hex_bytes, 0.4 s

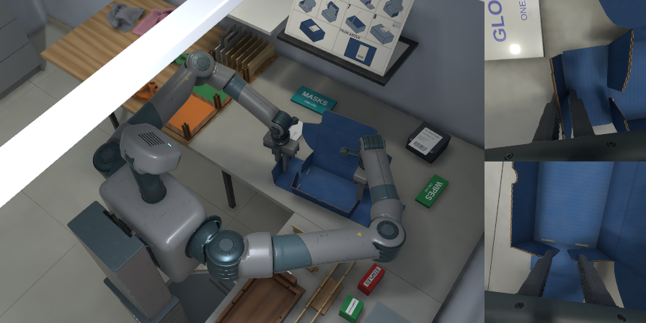R 305 1511 938, 0 100 -1, 53 1 85, 45. L 26 1571 1104, 2 100 -1, 85 -2 -52, 16. Base. Camera 1598, -7 81 58, 100 8 0

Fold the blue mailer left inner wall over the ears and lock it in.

800800800800800800A117FF7FD81A8088067FFDFE800800800
